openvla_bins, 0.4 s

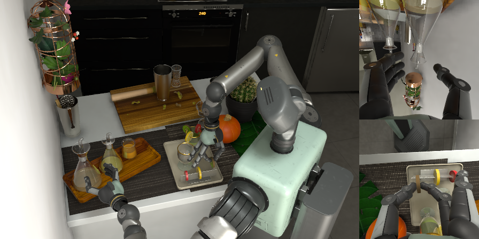R 133 159 1772, 4 87 50, -96 18 -23, 3, tips 0 -13 145, 23 85 142, 0 8 147, -23 89 140. L -307 209 1619, -57 -51 64, -82 37 -44, 63, tips 0 41 145, 23 -40 146, 0 -39 146, -23 -39 146. Base. Camera 1403, 2 -75 -66

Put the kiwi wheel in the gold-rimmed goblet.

107 94 113 129 90 95 0 128 128 128 128 127 128 128 128 128 128 125 130 128 128 128 128 128 128 127 128 128 128 128 128 128 128 128 128 128 128 128 128 128 128
